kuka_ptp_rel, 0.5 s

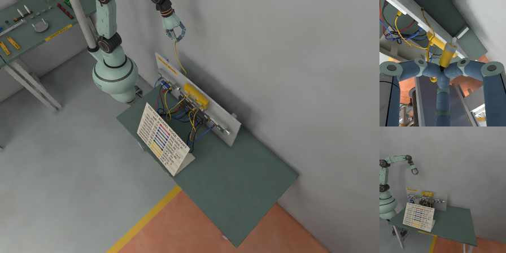R joints 73 8 72 3 78 4, 170 -493 1367, 6 -35 -94, 24 -91 35, 0, tips 0 -12 132, 10 5 132, 0 1 133. Torso joints 304. Base. Camera -419 -1220 2278, 28 32 -90, 72 -69 -2

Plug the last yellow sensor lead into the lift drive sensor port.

PTP_REL {A1 -0.68, A2 -4.32, A3 -8.32, A4 -0.54, A5 -0.86, A6 30.18}
GRIP(0.0)
